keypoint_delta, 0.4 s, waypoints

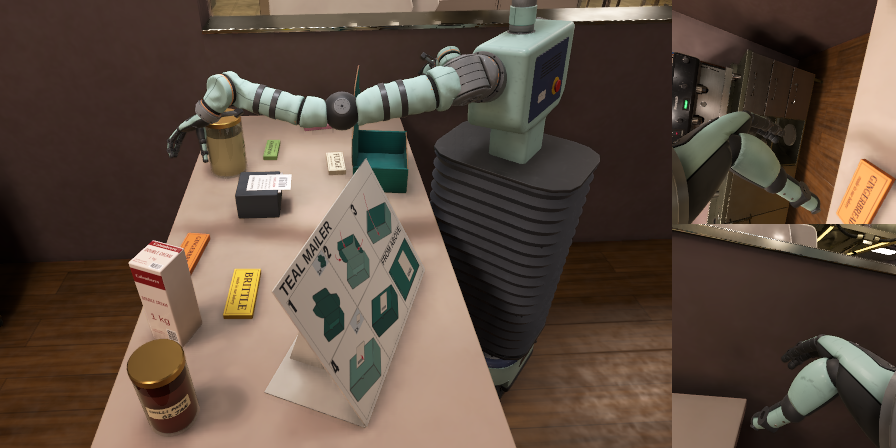R 310 673 1840, -54 78 31, 32 -15 94, 70, tips 13 -2 104, 18 81 105, 3 81 105. L -384 612 1131, -13 91 -40, 95 0 -32, 80, tips 13 7 104, 18 -86 105, 3 -86 106. Base. Camera 851, -1 59 80, 100 1 0

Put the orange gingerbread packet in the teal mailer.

R360474506526510443476516463t500500500i500499500m500500500 L500500500499500501499500501t500500500m500499500 B500500500
